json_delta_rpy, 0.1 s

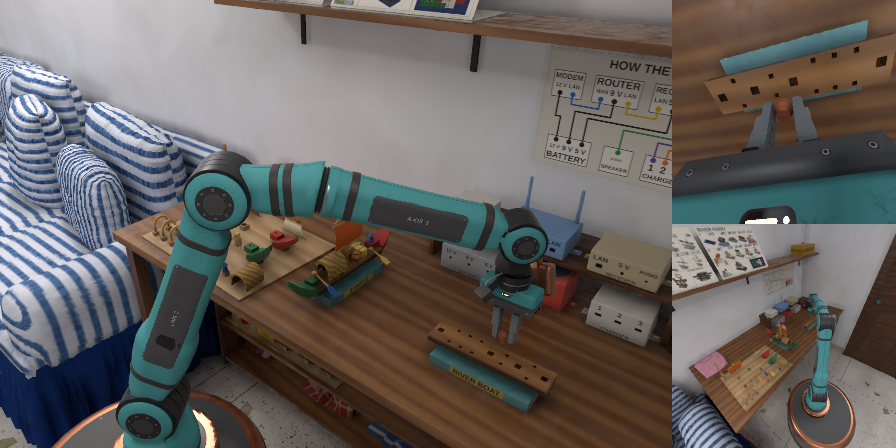R 549 -597 889, -1 -3 -100, -5 100 -2, 23. Base. Camera -299 -938 1609, 63 61 -48, 69 -73 -1

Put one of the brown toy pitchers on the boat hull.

{"arm": {"position": {"x": 0.2, "y": -0.9, "z": -3.1}, "grip": 0.00}}
